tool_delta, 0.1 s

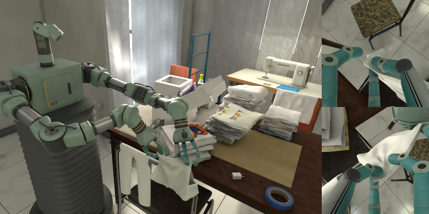R 22 613 808, 61 80 1, -17 14 -98, 23, tips 0 7 139, 30 17 147, -16 6 146. L 130 608 733, 18 80 -58, -88 -14 -46, 17, tips 0 1 142, 29 -17 147, -11 -10 146. Camera 1554, 1 43 90, 100 -3 0

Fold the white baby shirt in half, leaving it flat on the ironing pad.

R534491452499500498485t500501500i499500500m507496497 L533508452502498500485t500496498i500499500m508509495
